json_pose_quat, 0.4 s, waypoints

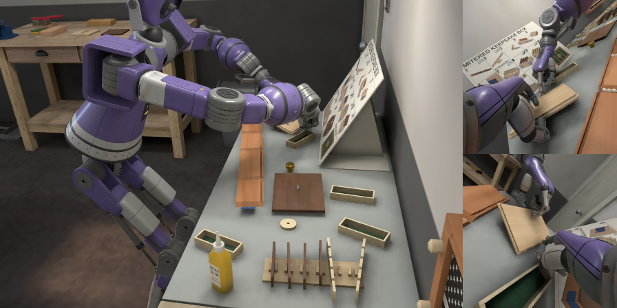R 568 98 863, 9 14 -99, 2 99 15, 0, tips 32 78 95, 27 107 122, 6 40 64, -10 37 59. L 471 208 895, 27 -13 -95, -86 42 -30, 16, tips 17 -25 107, 17 -68 108, 6 -43 74, -10 -40 66. Base. Camera 633 -1272 1507, -21 86 -46, 98 21 -6
{"right": {"position": [0.568, 0.098, 0.863], "rotation": [0.044, 0.014, 0.996, 0.072], "gripper": 0.000, "thumb": [0.032, 0.078, 0.095], "index": [0.027, 0.107, 0.122], "middle": [0.006, 0.040, 0.064], "ring": [-0.010, 0.037, 0.059]}, "left": {"position": [0.471, 0.208, 0.895], "rotation": [0.079, -0.521, 0.840, -0.128], "gripper": 0.016, "thumb": [0.017, -0.025, 0.107], "index": [0.017, -0.068, 0.108], "middle": [0.006, -0.043, 0.074], "ring": [-0.010, -0.040, 0.066]}, "base": [0.000, 0.000, 0.000]}

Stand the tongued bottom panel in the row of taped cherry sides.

{"right": {"position": [0.567, 0.099, 0.863], "rotation": [0.043, 0.010, 0.996, 0.072], "thumb": [0.033, 0.078, 0.095], "index": [0.031, 0.111, 0.120], "middle": [0.006, 0.039, 0.065]}, "left": {"position": [0.490, 0.199, 0.929], "rotation": [0.018, -0.525, 0.851, -0.028], "gripper": 0.013, "thumb": [0.017, -0.028, 0.106]}}
